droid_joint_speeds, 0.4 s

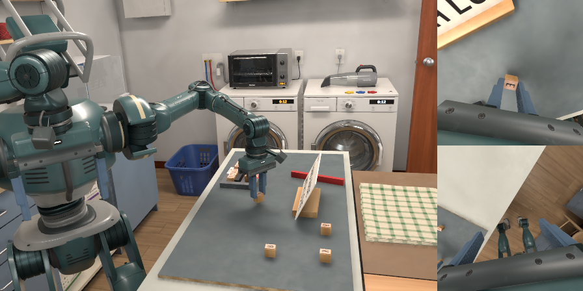R joints 126 13 -103 70 -55 98 -124, 479 -44 1174, 0 0 -100, 0 -100 0, 110. L joints 81 122 -91 122 90 -80 6, 197 522 911, 0 -1 -100, 12 -99 1, 25. Torso joints 374. Base. Camera 1118 -103 1456, -83 45 -33, 50 87 -7

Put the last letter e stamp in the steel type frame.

[0.00, 0.00, 0.00, 0.01, 0.00, -0.01, 0.00, 0.00, 0.09, 0.14, 0.15, 0.03, 0.09, -0.21, 0.51, 0.83, 0.004, 0.000, 0.000, 0.000]
